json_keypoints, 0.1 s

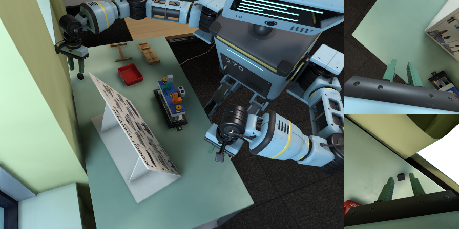R 589 -593 63, 19 7 -98, 35 -94 0, 40. L 516 143 129, 0 -1 -100, 13 -99 0, 29. Base. Camera 943 226 874, -48 -33 -81, -67 74 9
{"right": {"points": [566.5, -601.1, 180.6, 578.4, -564.5, 63.0, 599.6, -620.9, 63.0]}, "left": {"points": [516.6, 143.6, 249.0, 519.2, 118.5, 129.1, 513.0, 167.3, 128.8]}, "base": [0.0, 0.0, 0.000]}

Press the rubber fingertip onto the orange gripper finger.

{"right": {"points": [566.7, -599.6, 180.9, 578.8, -563.6, 63.2, 600.2, -619.9, 63.6]}, "left": {"points": [516.3, 143.4, 249.1, 519.0, 118.3, 129.2, 512.8, 167.1, 128.9]}, "base": [-0.2, 0.0, 0.000]}
